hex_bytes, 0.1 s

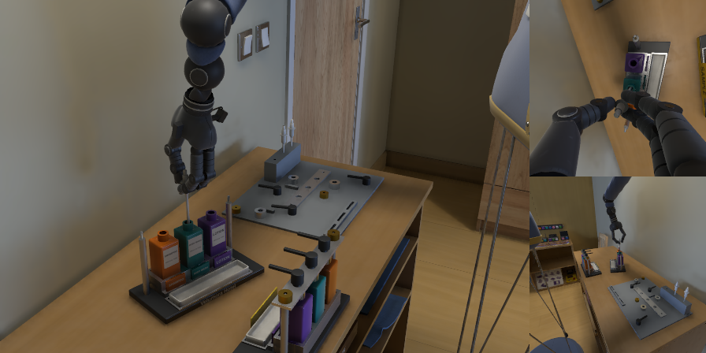R -167 590 1217, -21 96 18, 66 27 -70, 7, tips 0 -15 177, 15 14 177, -15 15 178. Base. Camera 841, 0 43 90, 100 -1 0

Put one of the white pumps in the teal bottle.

80782B856800800800FFF800800800800800800800800800800800800
